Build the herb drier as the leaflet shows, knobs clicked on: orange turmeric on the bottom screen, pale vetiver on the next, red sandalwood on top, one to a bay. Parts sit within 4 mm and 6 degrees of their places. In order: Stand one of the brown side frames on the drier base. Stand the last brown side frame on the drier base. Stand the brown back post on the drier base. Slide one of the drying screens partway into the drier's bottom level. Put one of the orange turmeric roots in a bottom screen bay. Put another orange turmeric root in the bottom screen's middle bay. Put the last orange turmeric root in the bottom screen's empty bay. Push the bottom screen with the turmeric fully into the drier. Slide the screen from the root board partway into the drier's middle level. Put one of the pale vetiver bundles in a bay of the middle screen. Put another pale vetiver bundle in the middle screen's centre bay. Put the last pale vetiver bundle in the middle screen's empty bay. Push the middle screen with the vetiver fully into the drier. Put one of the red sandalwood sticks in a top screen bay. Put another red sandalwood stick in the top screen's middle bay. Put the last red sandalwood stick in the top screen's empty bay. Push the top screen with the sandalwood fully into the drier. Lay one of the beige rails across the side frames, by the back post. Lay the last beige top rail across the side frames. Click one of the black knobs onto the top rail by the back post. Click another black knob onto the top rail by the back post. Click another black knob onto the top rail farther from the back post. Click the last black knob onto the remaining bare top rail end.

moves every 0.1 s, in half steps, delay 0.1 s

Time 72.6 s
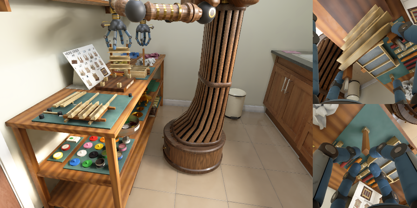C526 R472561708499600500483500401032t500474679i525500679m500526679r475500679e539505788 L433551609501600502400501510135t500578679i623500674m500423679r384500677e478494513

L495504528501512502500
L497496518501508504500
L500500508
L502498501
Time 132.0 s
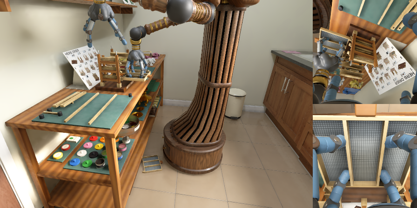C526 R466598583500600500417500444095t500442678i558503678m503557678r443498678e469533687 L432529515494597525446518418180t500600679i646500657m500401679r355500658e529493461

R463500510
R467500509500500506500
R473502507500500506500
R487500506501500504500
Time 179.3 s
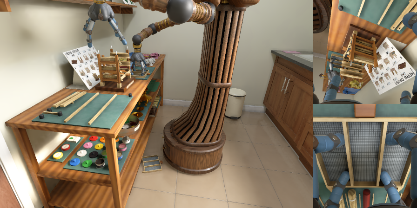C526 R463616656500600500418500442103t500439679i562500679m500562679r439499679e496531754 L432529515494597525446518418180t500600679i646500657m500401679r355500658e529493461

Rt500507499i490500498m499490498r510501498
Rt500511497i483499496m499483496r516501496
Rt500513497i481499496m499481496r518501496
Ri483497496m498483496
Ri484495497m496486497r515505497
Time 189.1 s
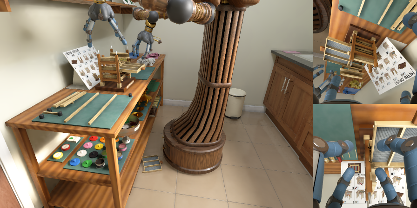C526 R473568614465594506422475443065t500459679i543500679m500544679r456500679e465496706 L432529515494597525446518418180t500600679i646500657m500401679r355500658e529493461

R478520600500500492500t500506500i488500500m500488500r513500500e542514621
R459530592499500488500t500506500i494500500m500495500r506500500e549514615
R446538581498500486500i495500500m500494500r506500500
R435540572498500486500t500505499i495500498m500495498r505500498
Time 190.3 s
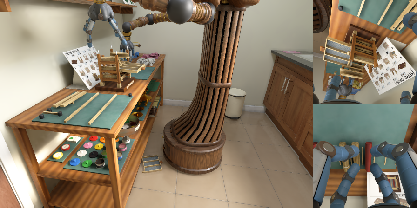C526 R436593664495600501418496443038t500471679i528500679m500529679r472500679e489508754 L432529515494597525446518418180t500600679i646500657m500401679r355500658e529493461

R456556543500500494500
R476548525
R493534510500500500500e495516489
R501518502
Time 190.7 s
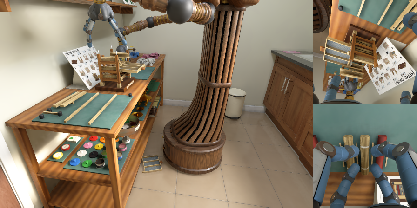C526 R428605671500600500418500443038t500471679i529500679m500529679r471500679e490515754 L432529516494597525446518418180t500600679i646500657m500401679r355500658e529493461

hold
hold
hold
R501510502t500499500i501500500m500501500r498500500
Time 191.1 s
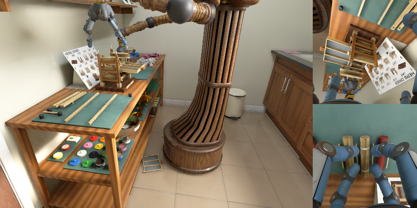C526 R428606671500600500418500443038t500471679i529500679m500529679r471500679e490516753 L432529515494597525446518418180t500600679i646500657m500401679r355500658e529493461

R501524502
R501536502
R501542502500498500500
R502538501
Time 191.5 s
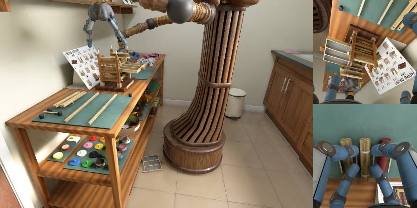C526 R427612672500600500418500442040t500470679i530500679m500530679r470500679e490519752 L432529515494597525446518418180t500600679i646500657m500401679r355500658e529493461

R502526501
R502510501e496502495
R504508501
Rr499501501
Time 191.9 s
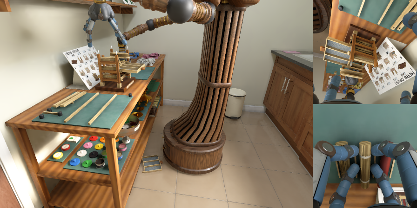C526 R427616672500600500419500442040t500470679i530500679m501530678r470499678e490522752 L432528515494597525446518418180t500600679i646500657m500401679r355500658e529493461

Rm499501501
Rt500503500m499499501r501501501
Rt500505500m499497501r504501501
Rm500496501
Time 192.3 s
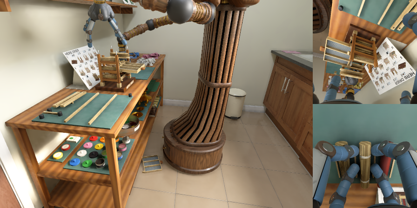C526 R427616671499600500419499442037t500473679i530499679m501529679r471499679e490521752 L432529515494597525446518418180t500600679i646500657m500401679r355500658e529493461

Rt500505500m499496500r505501500
Rt500500499m499495500r505501500
Rt500500499m499495500r505501500
Rt500504498i496500499m499498499r502501499
Rt500508498i492500497m499494497r506501497
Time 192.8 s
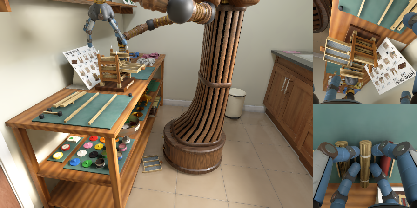C526 R427616671499600500419499442033t500473679i531500679m501526679r475499679e490521752 L432529515494597525446518418180t500600679i646500657m500401679r355500658e529493461

Rt500511496i487500494m499490494r510502494
Rt500509496i489500495m499491496r508501496
Rt500509496i489499495m499491496r508502496
Ri490499495r508503496
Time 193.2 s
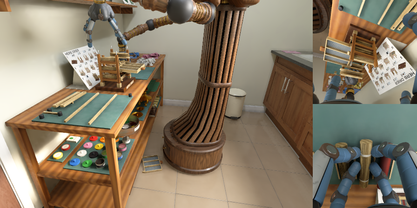C526 R428617671500600500419500442027t500476679i528501678m502523677r478497677e490522751 L432529515494597525446518418180t500600679i646500657m500401679r355500658e529493461

Rt500508496
hold
hold
Rm497492497r508505497
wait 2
R499500504
R499488504
R499470504
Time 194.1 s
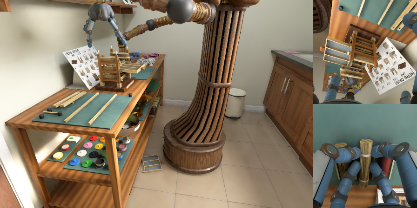C526 R428617671500600500419500442026t500477678i527501678m502523677r478497677e490522752 L432529515494597525446518418180t500600679i646500657m500401679r355500658e529493461

R502442501t500506497i492498497m496491496r508505496
R511424495501500502500e496460507
R535424478e495462505
R560434461i492497497m495490495e494468502
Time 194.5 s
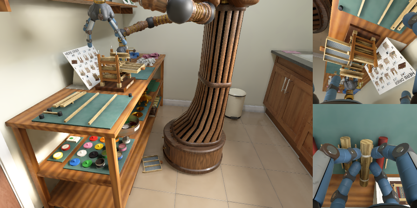C526 R429604670499600500419499442026t500478678i526502677m502523677r478498677e490516753 L432529516494597525446518418180t500600679i646500657m500401679r355500658e529493461

R573448449500502500500e490478493
R576456446501502502500e489486489
R578458445i493496497r509506496e486486485
R580456445
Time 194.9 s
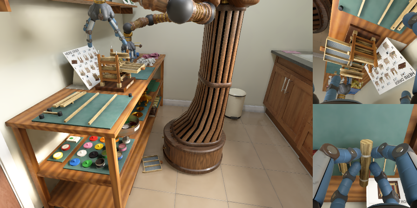C526 R444592659497600500418498443026t500478678i526502678m502523677r478498677e489510754 L432529515494597525446518418180t500600679i646500657m500401679r355500658e529493461

R580458445500502500500
R580458443
R580458445e471484464
R578458445500500500500m494489495r509506495
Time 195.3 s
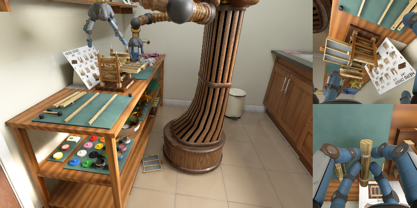C526 R462583646496600501418497444026t500478678i526502678m502523677r478498677e485507749 L432529515494597525446518418180t500600679i646500657m500401679r355500658e529493461

R575458440
R571462433500500500500
R553468421500502500500e453488420
R537474409e451488406
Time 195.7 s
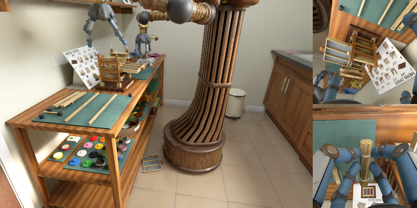C526 R477574632495600501417496444026t500478678i526502678m502523678r478498677e477503737 L432529515494597525446518418180t500600679i646500657m500401679r355500658e529493461

R514484403e456498394
R499492401t500505498m493490494r509507495e463502396
R489498399e470502398
R483500401e477506401
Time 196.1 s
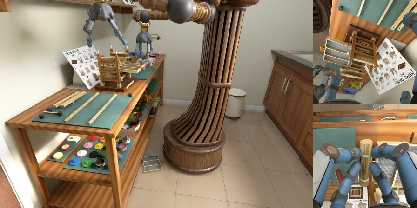C526 R479572610495600502417497444026t500478678i526502678m502523677r478498677e467501714 L432529515494597525446518418180t500600679i646500657m500401679r355500658e529493461

R480500400e482500403
R480500400i494495497r509508495
R480500400
R479500402
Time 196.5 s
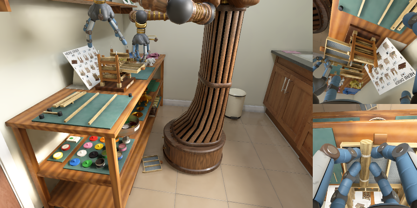C526 R474572587496600502417498445026t500478678i526502678m502523677r478498677e463501692 L432529515494597525446518418180t500600679i646500657m500401679r355500658e529493461

R476502405e502498408
R468506415
R455514450
R445522488
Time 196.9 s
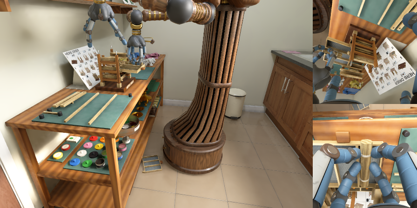C526 R468573567496600502417498444026t500478678i526502677m502523677r478498677e463501671 L432529515494597525446518418180t500600679i646500657m500401679r355500658e528493461

R449520510
R463514515
R480506510e500502506
Re500498500
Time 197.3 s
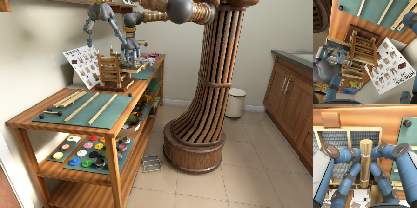C526 R458577568496600501417497445026t500478678i526502677m502523677r478498677e463504671 L432529516494597525446518418180t500600679i646500657m500401679r355500658e528493461

R502498501
hold
R501500504
R501508504
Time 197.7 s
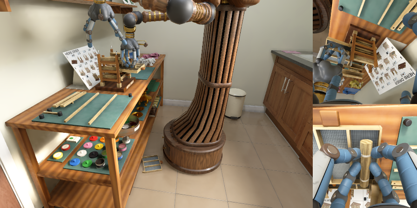C526 R458577567495600501417497444026t500478678i526502677m502523677r478498677e463504671 L432529515494597525446518418180t500600679i646500657m500401679r355500658e529493461

R501516504500498500500i495495498r509507495
R499518504500496500500
R499516504500496500500
R501510504
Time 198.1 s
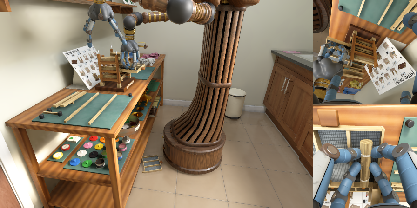C526 R458581568496600501418497443026t500478678i526502678m502523677r478498677e463506672 L432529515494597525446518418180t500600679i646500657m500401679r355500658e529493461

hold
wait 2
Rt500502499i497498499m497495498r505504498
Rt500501500i499500500m500499500r501500500
Rt500499500i501500500m500501500r499500500
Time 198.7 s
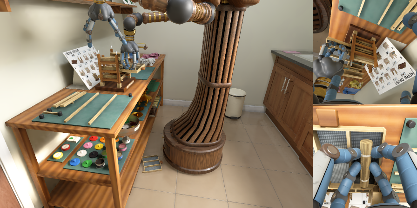C526 R458582568496600501418497442026t500478678i526502678m502523677r478498677e463507672 L432529515494597525446518418180t500600679i646500657m500401679r355500658e529493461

Rt500498500i502500500m499502500r498500500
Rt500497500i503499500m499502500r497501500
Rm499502500
Rt500498500
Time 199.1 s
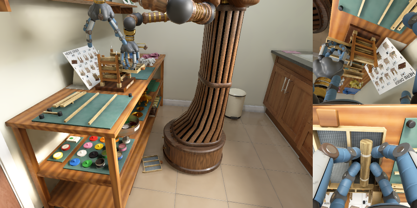C526 R458582568496600501418497442030t500476678i528502678m502525677r476497677e463507672 L432529515494597525446518418180t500600679i646500657m500401679r355500658e529493461

Ri503500500
R502496501m500502500
R502494501
R503486503
